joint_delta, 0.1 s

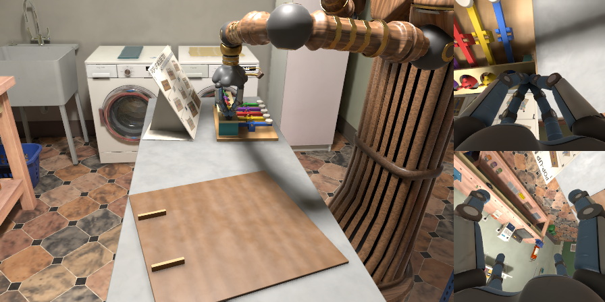R joints -51 115 59 88 -90 -96 -133, 773 -205 614, 57 3 -82, -1 100 3, 195, tips 0 -110 179, 109 0 179, 0 109 179, -109 0 179. L joints 8 99 -101 101 97 -78 30, 561 -145 122, 0 0 -100, -47 88 0, 5, tips 0 12 179, 13 0 179, 0 -13 179, -13 0 179. Torso joints 308. Base. Camera 897 1077 611, -23 -85 -46, -97 25 3

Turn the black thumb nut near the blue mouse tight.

R501501500498500500501500m500500500r500500500 L502488503500490495266498t500499500i499500499m500501500r502500499 B500500500
